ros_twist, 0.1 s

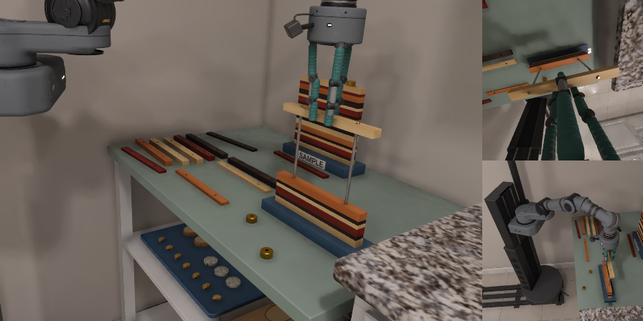R 671 -177 253, 0 -1 -100, 78 -63 1, 32. Base. Camera 312 -924 442, 24 91 -34, 97 -23 5

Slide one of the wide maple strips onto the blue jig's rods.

twist: {linear: {x: 0.001, y: -0.001, z: -0.010}, angular: {x: 0.00, y: 0.00, z: 0.00}}
gripper: {position: 0.023}
cmd_vel: {linear: {x: 0.000, y: 0.000}, angular: {z: 0.00}}
